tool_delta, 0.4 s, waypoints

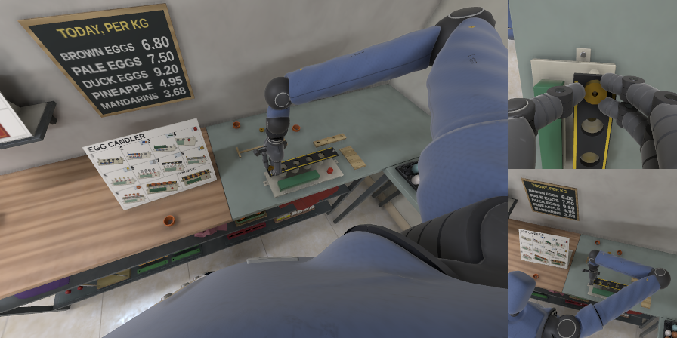R 77 690 466, 0 100 0, -33 0 94, 16, tips 0 -20 177, 15 18 178, -15 19 178. Base. Head -14 56. Camera 788, 0 83 55, 100 0 0

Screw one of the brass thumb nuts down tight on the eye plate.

R500500500500500500497t500502499i500499500m500498500 B500500500 E502499
